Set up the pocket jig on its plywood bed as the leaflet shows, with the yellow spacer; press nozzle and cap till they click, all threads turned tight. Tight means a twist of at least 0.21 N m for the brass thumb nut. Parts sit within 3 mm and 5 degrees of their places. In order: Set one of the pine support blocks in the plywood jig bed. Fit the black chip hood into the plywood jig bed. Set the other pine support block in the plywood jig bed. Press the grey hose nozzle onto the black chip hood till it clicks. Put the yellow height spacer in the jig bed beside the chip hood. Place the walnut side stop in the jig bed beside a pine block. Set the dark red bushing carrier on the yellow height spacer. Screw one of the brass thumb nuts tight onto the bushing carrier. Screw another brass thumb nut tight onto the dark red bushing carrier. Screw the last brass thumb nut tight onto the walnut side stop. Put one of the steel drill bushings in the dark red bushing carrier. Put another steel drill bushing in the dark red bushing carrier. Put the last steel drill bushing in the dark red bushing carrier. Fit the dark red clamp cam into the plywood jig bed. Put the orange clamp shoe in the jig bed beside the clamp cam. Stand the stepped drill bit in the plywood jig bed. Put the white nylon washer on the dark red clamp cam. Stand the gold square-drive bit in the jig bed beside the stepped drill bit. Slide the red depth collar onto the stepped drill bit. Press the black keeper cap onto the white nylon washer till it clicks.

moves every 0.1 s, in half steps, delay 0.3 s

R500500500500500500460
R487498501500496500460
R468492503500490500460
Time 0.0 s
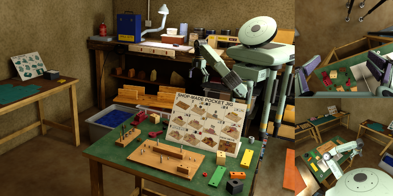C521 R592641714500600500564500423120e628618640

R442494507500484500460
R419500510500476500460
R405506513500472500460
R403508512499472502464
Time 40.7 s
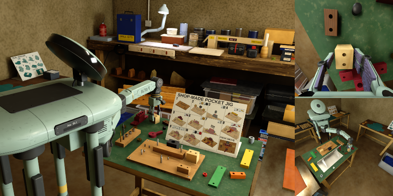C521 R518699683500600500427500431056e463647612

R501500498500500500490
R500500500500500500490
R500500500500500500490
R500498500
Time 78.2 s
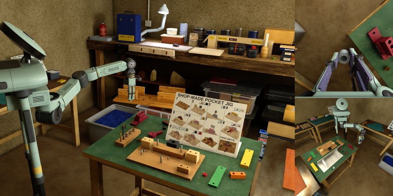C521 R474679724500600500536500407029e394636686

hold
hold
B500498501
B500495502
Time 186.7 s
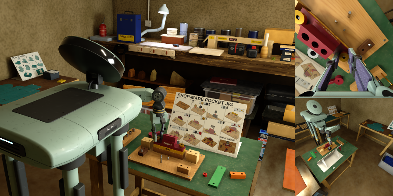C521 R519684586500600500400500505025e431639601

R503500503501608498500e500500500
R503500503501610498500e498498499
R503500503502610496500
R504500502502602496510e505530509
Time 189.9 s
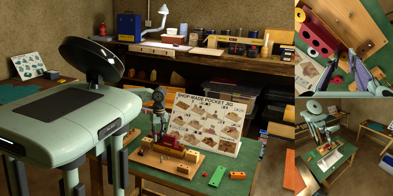C521 R519684587500600499400500491025e431638601

R501500503501608498500e497492497
R501500503501610498500
R501500503501610498500e503526508
R501500503501602498510
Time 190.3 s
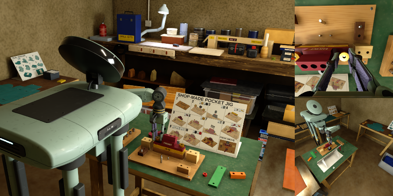C521 R519684587500600499425500566025e431639601

R501500503501562498508
R502500501501512498500
R500500500501456498500
R500500500500412500500
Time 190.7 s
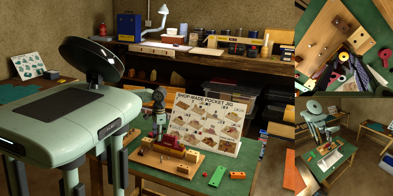C521 R519684587500600500482501598033e432644603

R500500500499394502500e491452485
R500498500498392499500
R500500500498390499500
R502500501498390499500
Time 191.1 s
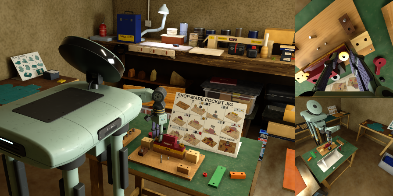C521 R519684587500600500435500576033e431638601

R502500501500390500500e497468488
R500500500500390500500e497482492
R498500499498392499500e497496497
R500500500497392501500e499494497
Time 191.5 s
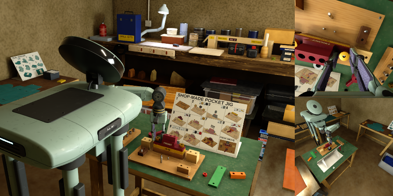C521 R519684587501600500400501504033e429629597

R500500500499390502500e503504503
R500500500500390500500e500500500
R500500500500390500500e499504502
R500498500500398500500
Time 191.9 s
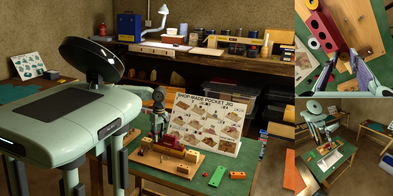C521 R519684587500600500436500423033e429629597

R500500500500438500500
R500500500500476500500e499496497
hold
hold
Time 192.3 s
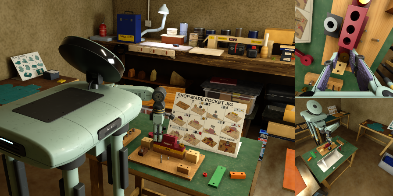C521 R519684587501600500488500401033e429626596

R500500500500502500485
R500500500500510500500
R500500500500548500500
R499500502500586500500
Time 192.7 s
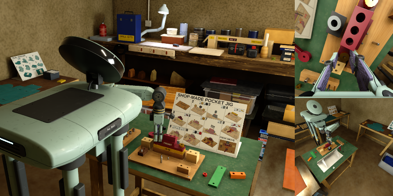C521 R519684587501600500489500401029e429627596

R501500503500604500500
R502500501501610498500
R502500501501610498490e505536513
R501500503501608498500e501508503
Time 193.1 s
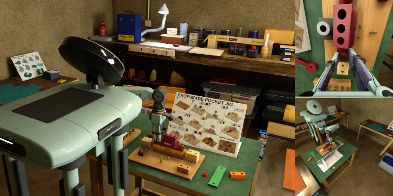C521 R519684587500600499440500420026e430634599

R501500503501610498500e497504501
R501500503501610498500e498498499
R502500501501610498500e500502500
R504500502502608496500e496498498
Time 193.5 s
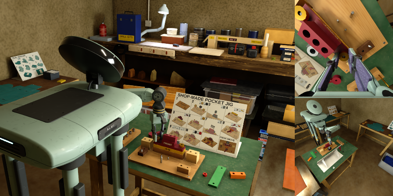C521 R519684587500600499400500498025e431638601

R504500502502610496500
R504500502502608496500e498502499
R504498502501608498500e497504501
R504498502501602498510
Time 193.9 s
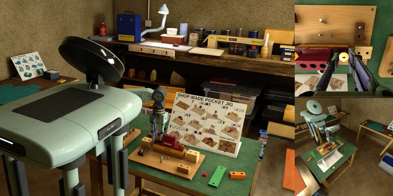C521 R519684587500600500423500564025e431639601

R504498502501562498508
R502500501501514498500
R498500499500456500500
R498500499498412499500e489462486
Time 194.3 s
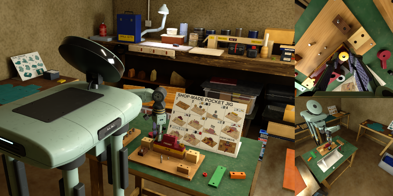C521 R519684587500600500479500598032e432642602

R500500500498394499500
R500500500500390500500
R500500500500392500500
R502500501498390499500
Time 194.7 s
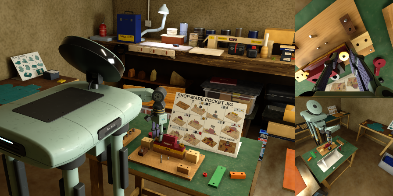C521 R519684587500600500425500566033e430636600

R502500501498390499500e498480490
R500500500498388499500e500504500
R500500500498390499500e502504501
R500500500499390502500e502498501
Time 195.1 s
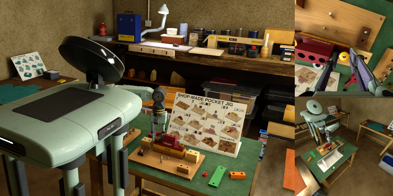C521 R519684587501600500400501502033e429628597

R500500500499388502500e501494498
R500500500500390500500e501506503
R500500500500392500500e499494497
R500500500498396499485e499504502
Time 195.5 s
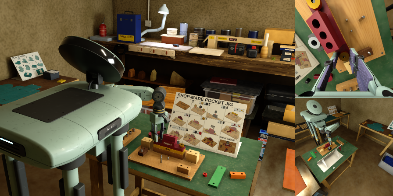C521 R519684587500600500438500421033e429628597

R500498500500438500500e499514506
R500500500500486500500
R500500500500544500500
R500500500500588500500
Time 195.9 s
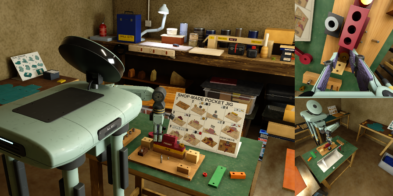C521 R519684587501600500491500400029e429629597

R500500500500604500500
R500500500500606500500e507536514
R500500500501610498490e503512503
R500500500503608499500
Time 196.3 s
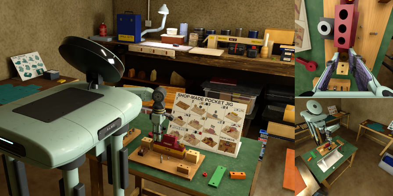C521 R519684587501600500435500424025e430636600

R501500503503606499500e500500500
R501500503501608498500e498500499
R501500503501606498500e497492497
R501500503501608498500e500502500
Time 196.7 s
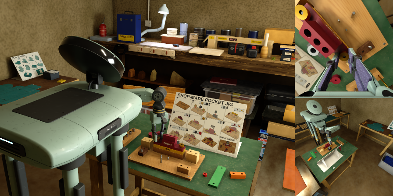C521 R519684587500600499401500485025e431639601

R501500503501608498500e496498498
R501500503501610498500e497506501
R501500503502610496500
R503500503502600496510
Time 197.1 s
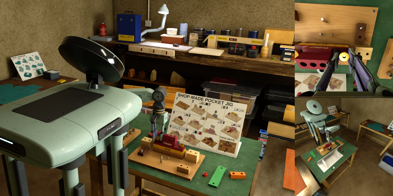C521 R519684587500600499420500561025e431639601

R503500503501560498508
R503500503501512498500
R500500500500456500500
R498500499500412500500
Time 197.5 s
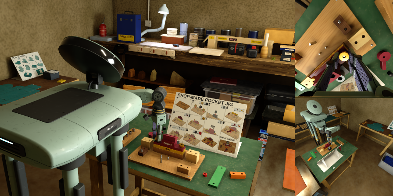C521 R519684587500600500476500597033e432644603

R500500500498392499500e486452483
R500500500498390499500
R500498500500390500500
R503500499500390500500
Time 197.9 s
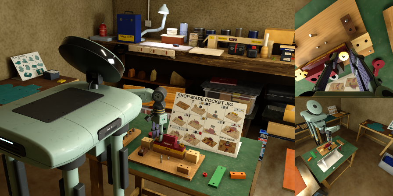C521 R519684587500600500423501564033e431638601

R502500501498390499500e497470488
R500500500498388499500e497484492
R498500499500390500500e499496497
R500500500500390500500e496498498
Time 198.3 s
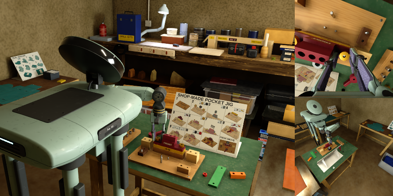C521 R519684587501600500401501488033e429629597

R500500500498392499500e498510504
R500500500498392499500e503498499
R500500500500390500500e502500501
R500498500499396502485
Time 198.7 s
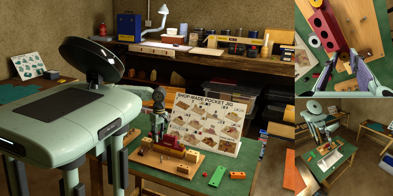C521 R519684587501600500433501426033e429629597

R500500500498438499500e500492496
R500500500500488500500
R500500500500544500500
R499500502500588500500
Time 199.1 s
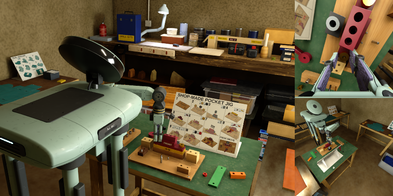C521 R519684587501600500495500400027e429627596

R499500502501606498500
R502500501503608499500
R501500503503610499490e510536513
R501500503503608499500e503510503
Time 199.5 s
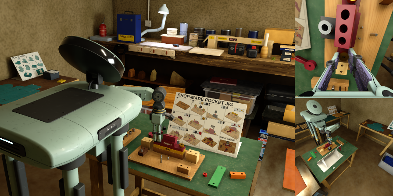C521 R519684587501600499437500422025e430634599

R501500503503610499500e502504501
R501500503501610498500e499494497
R503500503501608498500
R503500503501608498500e502502501
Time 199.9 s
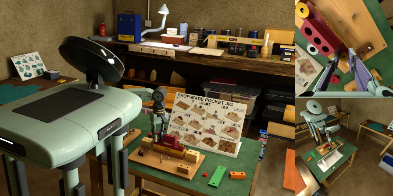C521 R519684587500600499400500491025e431639601

R503500503501610498500e500500500
R503500503502610496500e495494496
R503500503502612496500e497508501
R504500502501600498500
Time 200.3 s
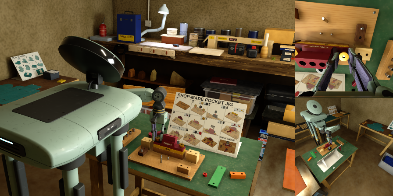C521 R519684587500600499418500557025e431639601

R504500502501566498500
hold
hold
hold
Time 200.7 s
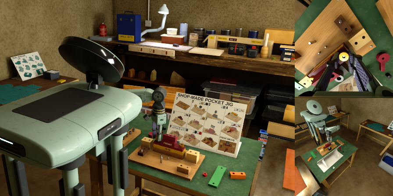C521 R518684587500600500472500596025e432642602

R504500502501498498510
R504500502501490498508
R504500502501452498500
R500500500500412500500
R498498499500396500500e488450482
